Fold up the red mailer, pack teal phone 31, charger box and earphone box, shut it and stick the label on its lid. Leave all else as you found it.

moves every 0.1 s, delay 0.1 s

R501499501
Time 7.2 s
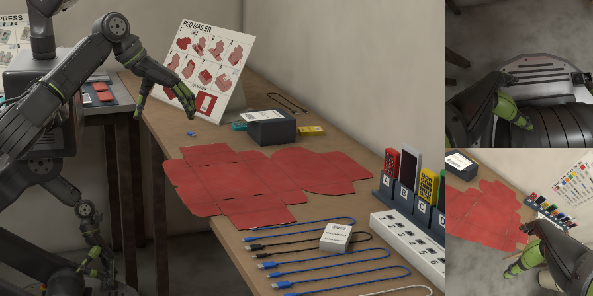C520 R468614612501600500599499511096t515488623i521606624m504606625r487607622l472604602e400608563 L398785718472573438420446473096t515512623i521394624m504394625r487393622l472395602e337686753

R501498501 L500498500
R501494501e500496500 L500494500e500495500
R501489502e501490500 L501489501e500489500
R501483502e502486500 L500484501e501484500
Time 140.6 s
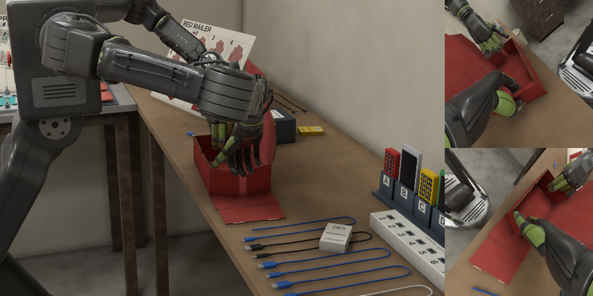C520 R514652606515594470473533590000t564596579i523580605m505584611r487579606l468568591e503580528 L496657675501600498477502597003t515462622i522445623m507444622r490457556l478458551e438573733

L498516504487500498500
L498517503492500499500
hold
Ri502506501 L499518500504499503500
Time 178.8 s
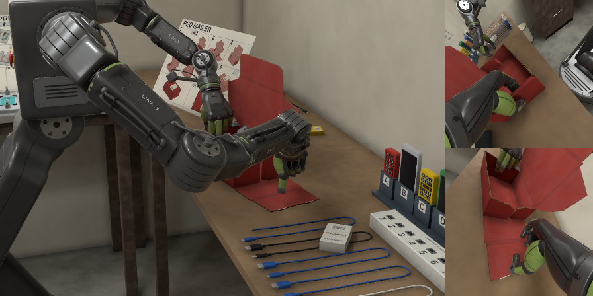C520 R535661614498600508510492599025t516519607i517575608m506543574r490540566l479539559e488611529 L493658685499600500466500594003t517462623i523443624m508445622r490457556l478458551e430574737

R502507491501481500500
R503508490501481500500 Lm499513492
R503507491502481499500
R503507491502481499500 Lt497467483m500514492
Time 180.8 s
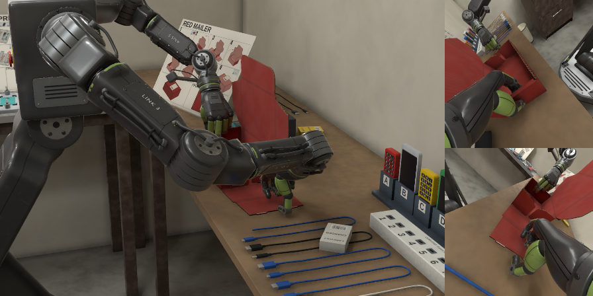C520 R531667601495599512458487590028t516516607i517575608m506543574r490540566l479539559e488611528 L493658684499600500467500594003t515463623i524444623m508445622r490457556l478458551e430574737

R496507499
R499505500 Lt502466482m501517489
R499505500
hold
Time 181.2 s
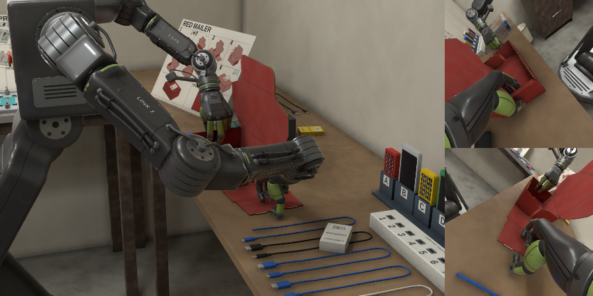C520 R527669600495599512462487592025t516519606i517575608m506543574r490540566l479539559e486612526 L493658684499600500467500594003t514463623i524444623m503445622r490457556l478458551e430574737

Li496517491m499514492
hold
R498503502 Lm500515491
R497501503 Li494517491m504518488
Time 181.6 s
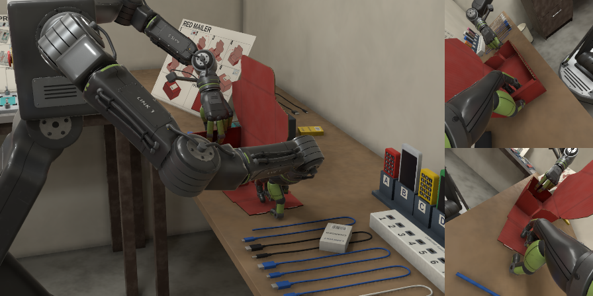C520 R527669599495599512462487592025t516519606i517575608m506543574r490540566l479539559e486612526 L493658684499600500467500594003t515463623i526444623m502445622r490457556l478458551e430574737

R496501506
R496501509t500500501 Li493518491m501516490
R495501510501500500500 Lm500515492
R495501509
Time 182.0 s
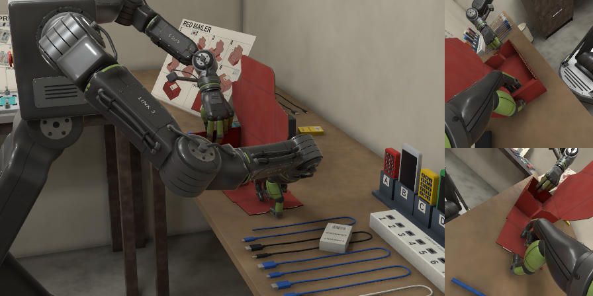C520 R526669602495599512462487592026t516518606i517575608m506543574r490540566l479539559e486612527 L493658684499600500466500594003t516463623i527445623m506445621r490457556l478458551e430574737

R495498507503500501500 Lm499513493
R496496505505499502500 Lm499514492
R497494504506499503500t499503499
R498492504507500503500t499504498 Li492519490m498512493
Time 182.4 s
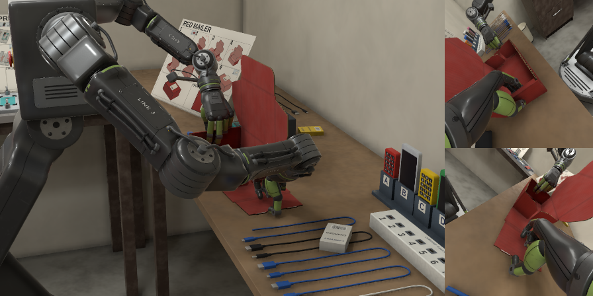C520 R526668603494599515463484591028t517516608i517575608m506543574r490540566l479539559e486613526 L494658685499600500466499594003t517463623i527445623m508445622r490457556l478458551e430574737

R498491504507500503500t499505497 Lm497510494
R498492504507501503500
R498491505508502503500t499506497 Lt501465482i494518491
R498490506509503504500t499506497
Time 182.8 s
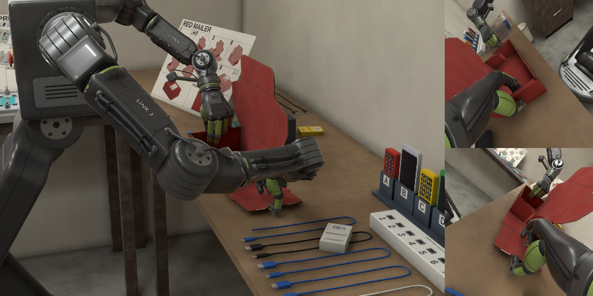C520 R526665603491597524465475590028t517516608i517575608m506543574r490540566l479539559e485613526 L493658685499600500466499594003t516463623i525445623m509445622r490457556l478458551e430573737

R497489507510504504500
R497489509510504503500t499505497 Lm497511494
R495484512510504503500
R493479517510504503500
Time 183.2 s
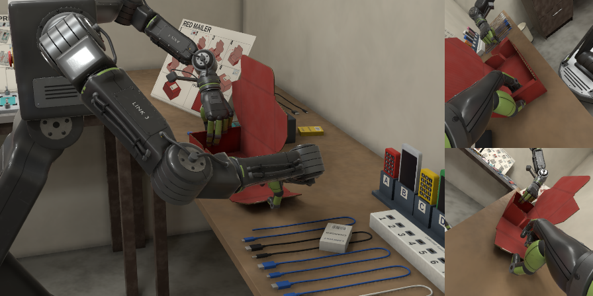C520 R526661604488592536472462588025t517519606i517575608m506543574r490540566l479539559e482615524 L493658685499600501466499594003t516463623i526445623m508445621r490457556l478458551e430573737

R490479523510504503500e495504499 Lt502465482m498513493
R489481527510504503500t499501501 Lt503464481
R488487529510504503500t500502501i501494498m500500499r500501499
R487493530510503503500t501507500i502488496m500500497r500500497l500500498 Lt503465481m497512493
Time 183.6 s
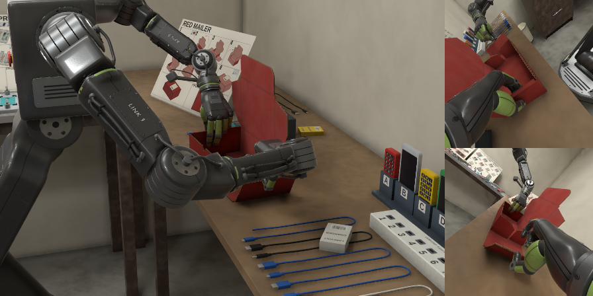C520 R523651611488586549479449583022t516523604i517575608m506543574r490540566l479539559e480616522 L493658685499600500466499594003t516463623i526445623m508445622r490457556l478458551e430574737

R487501530509502502500t502516497i503481493
R487507528508501502500t502519494i503481492m500500497r500500497l501500497
R489512524507500502500t500494503i499507504m500500502r500500502l500500502 L499503498500500500500i494518490m500515491
R491513519507500501500t499484505i497514507m500500502r500500502l500500502
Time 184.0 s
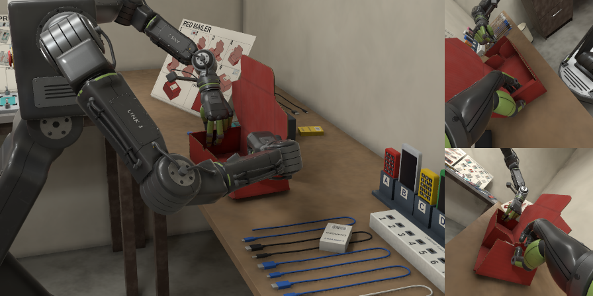C520 R518651624487579560483438577000t518537602i520556601m507543571r491540563l479539557e477622528 L493658685499600500466500594003t516463623i526445623m504445622r490457556l478458551e430573737

R495509511t499480506
R498503503502500500500t500487503m500500502r499500501l500500501 Lt504465481i497517491
hold
R500498497500500500500t500493501i500503500 Li499515493m499514491
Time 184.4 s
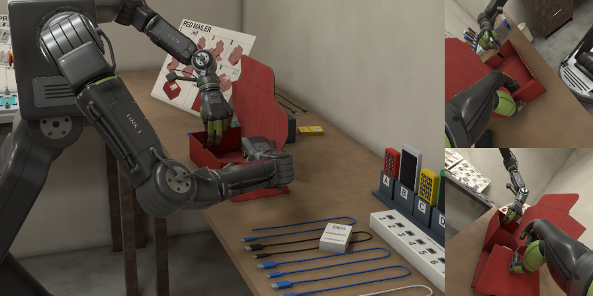C520 R516654630486575565484433573022t517520607i517570608m507543573r490540565l479539559e475626533 L493658685499600500466499594003t515463623i521445623m506445622r490457556l478458551e430573737

R504488489496500499500t500496500 Li503512495m499515491
R509477479493500498500t499495500i499505500e511480478
R512474472493500499500t499498499 Li500514493m498513492
R512479469495500500500t498497499i499505499
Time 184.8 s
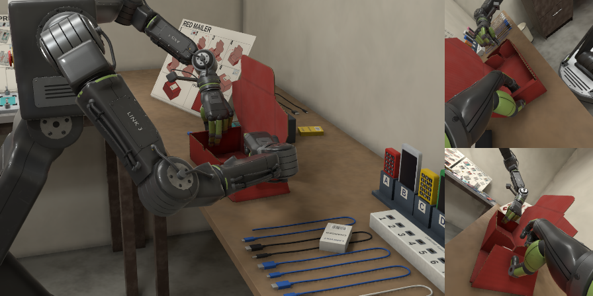C520 R518650625487578561483438576030t517513608i517573608m507543574r490540566l478539560e477622528 L493658685499600500466499594003t516463623i521445623m508445622r490457556l478458551e430573737

R509485476t499499499i500503500
R506488484501500500500t499499502i499504503
R504489489503500500500t500501502i499503503
R504490490
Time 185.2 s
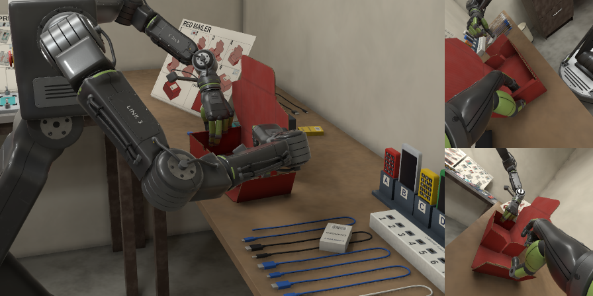C520 R522643615487580558483441579033t515512608i516578609m507543574r490540566l478539560e478617521 L494658685500600500466499594003t517463623i521445623m508445622r490457556l478458551e430573737

R502494493
hold
hold
hold
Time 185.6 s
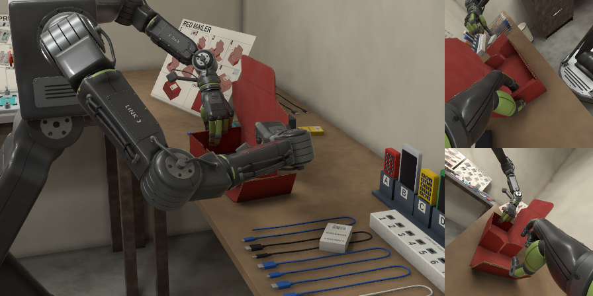C520 R523640612487579560483439578033t515513610i515580610m507543574r490540566l478539560e478616520 L493658685500600500466500594003t517463623i521445623m508445622r490457556l478458551e430573737

hold
R500504498499499497500t500502499i500499499
R501509495497499494500t501506500i501494499m500500499r500501499l500500499
R501511494495499492500t501504497i501496498m499500500r500501500l501500500 Lt502465482i499514494m496514492
R500511494495499492500i501497498
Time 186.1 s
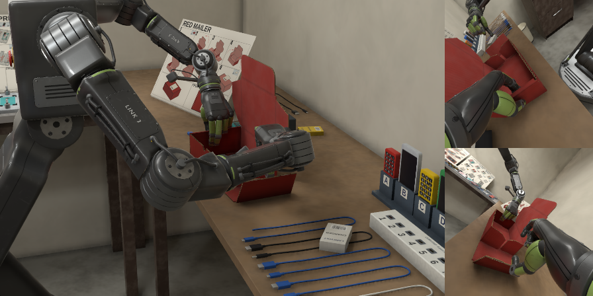C520 R524642611490581558480441579030t515515609i516578610m507543574r490540566l478539559e478616520 L493658685500600500466500594003t517463623i521444623m508445622r490457556l478458551e430573737

R500511495495499492500t500501497i500499498r500500501
R500511495495499492500t501504499i501495499
R500511495495499492500t501505500m501500500
R500511495496499492500i501495500
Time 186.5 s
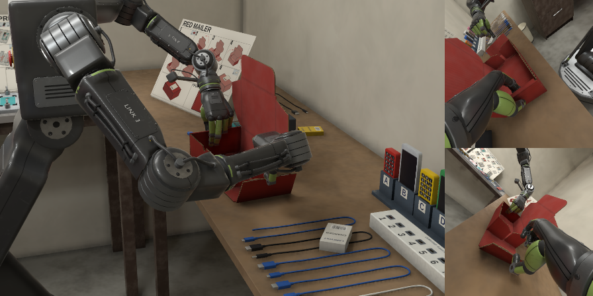C520 R525648608500586551471452583023t516520606i517573607m506543574r490540566l479539560e477615518 L493658685499600500466500594003t516463623i521444623m509445622r490457556l478458551e430573737

R500512497497500493500t500502500i500496500
R499514500497500495500t500507500i500495501 Lm496515491
R497515504t500505500i500498500e500503503
R497515506t500505498i501492497m500500498r500500498l500501498e500504505
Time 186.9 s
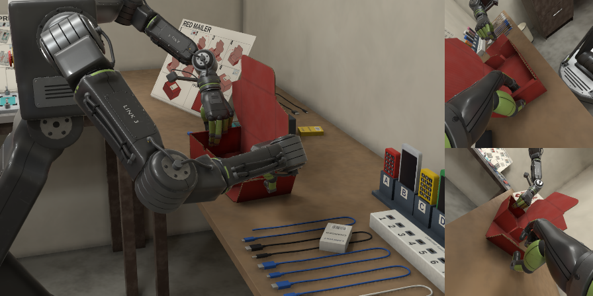C520 R525654608508588546467458585014t517526607i517567608m507543574r490540566l479539560e476616517 L493658685499600500466500594003t516463623i521444623m509445622r490457556l478458551e430573737

R498509504t500501500i500498500m499500500r501500500l500501500
R498503501t500500499i500497499r501500500
Rt502510496i502491496m500500499r500500499l500500499
Rt500501500i500498500m500501500r499500500l500499500
